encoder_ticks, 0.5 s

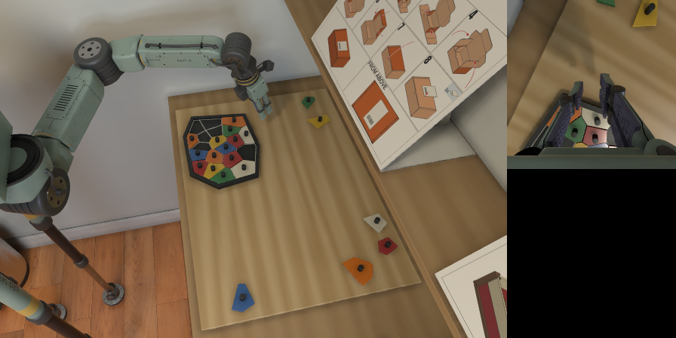R joints -65 101 84 90 -88 -83 131, 818 198 79, 31 10 -95, 37 -93 2, 26. Torso joints 595. Base. Camera 542 -578 859, 19 58 -80, 95 -31 0
1313,3200,3003,3074,1044,1108,3538,26,595,0,0,2048

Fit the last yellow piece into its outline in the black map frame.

1493,3168,3040,2884,1169,1243,3610,26,596,0,0,2048
